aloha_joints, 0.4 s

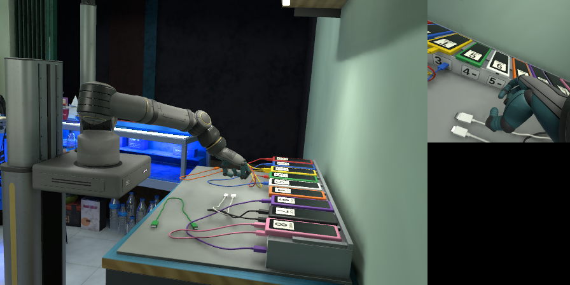R joints 73 76 85 126 63 -49 -90, 502 41 935, 8 35 -93, 97 -24 0, 13, tips 14 22 91, 14 57 92, 5 37 62. Torso joints 587. Base. Camera 618 -1150 1250, -16 97 -17, 98 17 6
[1.270, 1.331, 1.477, 2.208, 1.108, -0.853, -1.577, 0.16, 0.014, 0.022, 0.091, 0.014, 0.057, 0.092, 0.005, 0.037, 0.062, 0.587, 0.000, 0.000, 0.000]

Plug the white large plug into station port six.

[1.196, 1.390, 1.371, 2.184, 1.068, -0.734, -1.753, 0.16, 0.015, 0.022, 0.091, 0.014, 0.058, 0.092, 0.005, 0.037, 0.062, 0.587, 0.000, 0.000, 0.000]
